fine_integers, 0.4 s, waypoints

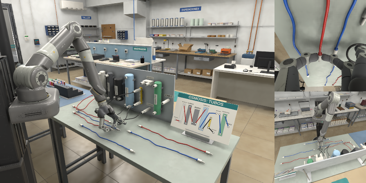R 456 105 30, 21 -26 -94, 86 50 5, 7, tips 0 -17 158, 30 112 166, 0 13 160, -30 106 172. Base. Camera 232 -1011 670, 33 89 -31, 94 -35 -1
45633,10501,2985,14150,24425,-1711,658,0,-1678,15758,3034,11226,16643,0,1310,15979,-3034,10586,17165,0,0,0

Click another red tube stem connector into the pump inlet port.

39649,15792,7978,13192,25574,-3433,0,0,127,14668,3034,9938,17436,0,-1538,14040,-3034,10672,17084,-5,0,0
